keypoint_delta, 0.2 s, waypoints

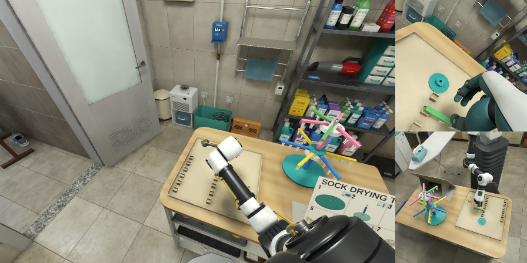R 137 658 525, 0 100 0, 33 0 94, 20, tips 15 29 124, 23 64 126, 6 65 125, -10 40 66, -21 39 59. Base. Head -30 42. Camera 790, 0 67 74, 100 0 0

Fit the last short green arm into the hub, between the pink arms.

R502530498501501503498501495t500500500m500500500r500500500l500500500 B500500500
